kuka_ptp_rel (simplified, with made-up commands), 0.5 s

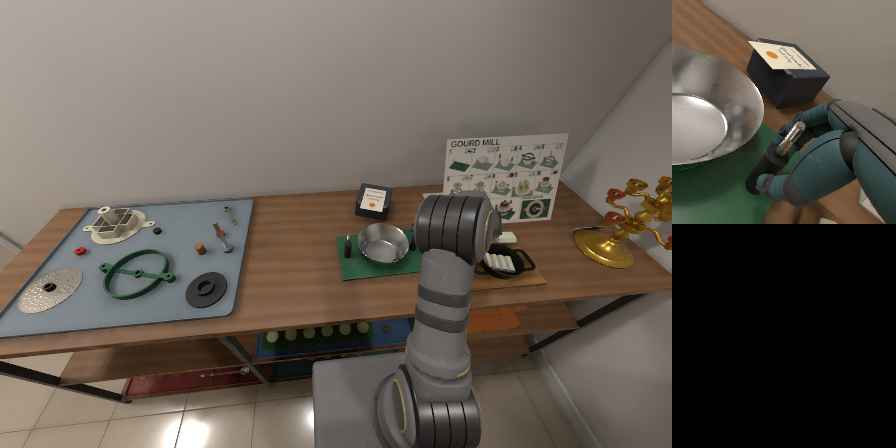R joints 3 35 -41 106 81 62 -92, 483 -153 66, 1 32 -95, 99 16 6, 27, tips 13 21 104, 21 61 105, 6 59 105. Torso joints 488. Base. Head -6 47. Camera 19 150 660, 68 -7 -73, -10 -99 0

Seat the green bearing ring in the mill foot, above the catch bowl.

PTP_REL {A1 -1.28, A2 -1.54, A3 -3.27, A4 -1.94, A5 -2.64, A6 2.60, A7 3.54}
GRIP(31.4)
SET_index({index_x -1.0, index_y -0.6, index_z 0.0})
